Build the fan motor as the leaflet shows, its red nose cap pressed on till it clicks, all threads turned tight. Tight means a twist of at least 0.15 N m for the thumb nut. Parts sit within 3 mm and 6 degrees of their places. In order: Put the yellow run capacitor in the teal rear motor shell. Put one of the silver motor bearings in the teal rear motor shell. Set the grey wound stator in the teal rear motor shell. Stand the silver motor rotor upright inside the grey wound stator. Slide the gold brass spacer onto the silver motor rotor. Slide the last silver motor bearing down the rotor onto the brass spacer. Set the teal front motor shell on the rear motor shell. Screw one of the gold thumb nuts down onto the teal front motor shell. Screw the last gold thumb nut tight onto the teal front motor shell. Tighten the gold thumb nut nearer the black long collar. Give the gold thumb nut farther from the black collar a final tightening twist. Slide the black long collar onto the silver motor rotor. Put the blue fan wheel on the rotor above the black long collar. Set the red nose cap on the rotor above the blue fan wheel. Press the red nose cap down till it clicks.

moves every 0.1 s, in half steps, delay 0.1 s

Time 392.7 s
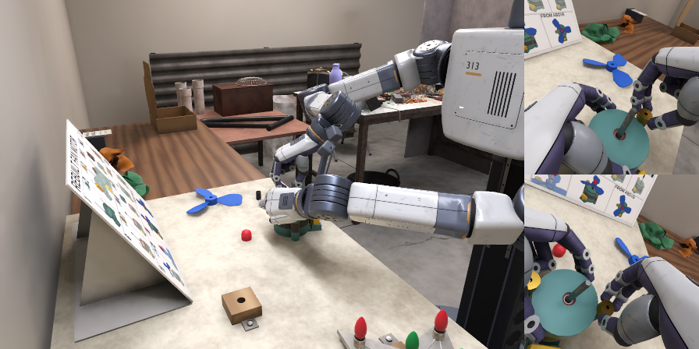C522 R514592461494600500401494510011t515533624i524562626m505558624r490543556l478542551e541556541 L514596446521561576597500474078t515502624i523410626m506410625r490457556l478458550e605567376

hold
Rt504517494i498489496m500494497
Rt500502500i500499500m500499500
Rt500498500i500502500m500502500
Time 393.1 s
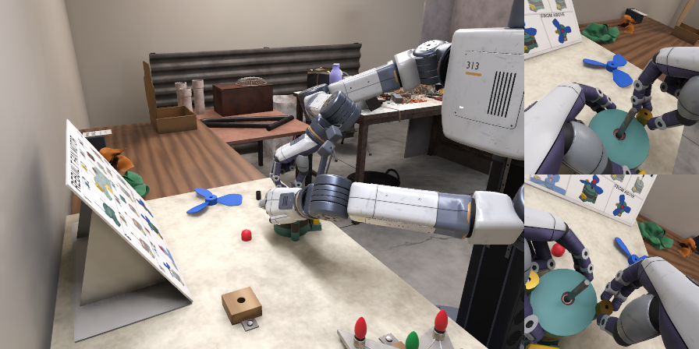C522 R514592461494600501401494510012t516533624i524563626m506558624r490543556l478542551e541556541 L514596446520561576597500474078t515502624i523410626m506410625r490457556l478458550e605567375

R500500497t500497500i500504500m500504500
Rt501494500i499506500m500507500r500499502l500499501
Rt500494500m500508501r500498504l500499504
Rt500497500i500501500r500497505l500499503
